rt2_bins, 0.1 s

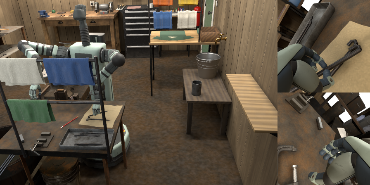R 426 -263 885, -1 0 -100, 100 -1 -1, 39, tips 12 13 104, 18 65 105, 3 65 105, -11 65 102. L 405 186 760, -1 1 -100, -100 -2 1, 0, tips 15 -30 90, 16 -47 91, 6 -38 54, -8 -36 48. Base. Camera 1741 892 1724, -85 -24 -47, -25 97 -4

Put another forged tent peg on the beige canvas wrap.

0 128 128 128 128 128 128 130 128 128 128 128 128 128 128 128 128 128 128 128 128 128 124 128 128 128 255 128 128 128 128 128 128 128 128 128 128 128 128 128 128 128
